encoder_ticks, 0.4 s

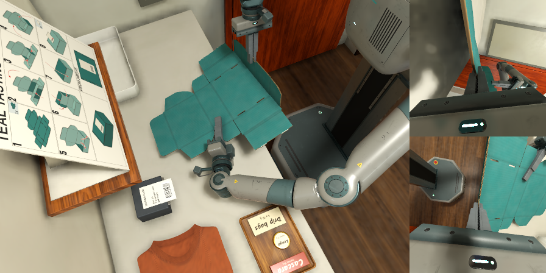R joints 53 50 -49 140 -98 99 -10, 421 -188 993, 5 25 -97, 100 -1 6, 2. L joints 61 21 -87 56 -21 70 0, 615 -45 900, -33 -93 -15, 27 -25 93, 3. Torso joints 756. Base. Camera 805 488 1887, -11 -45 -89, -93 36 -7
2648,2616,1492,3642,931,3177,1932,2,2741,2287,1063,2685,1805,2841,2053,3,756,0,0,2048

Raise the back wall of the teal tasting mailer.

2648,2616,1493,3642,932,3177,1932,42,2740,2286,1064,2683,1805,2843,2053,0,756,0,0,2048
